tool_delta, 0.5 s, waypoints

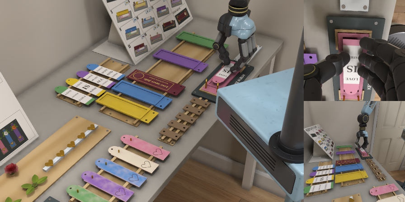R 262 808 1305, 0 100 -1, 83 -1 -56, 14, tips 0 -20 175, 30 17 178, 0 18 178, -30 18 178. Camera 853, 0 60 80, 100 1 0

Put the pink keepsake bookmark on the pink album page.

R502500507500500500502t500499500i500502500m500502500r500502500
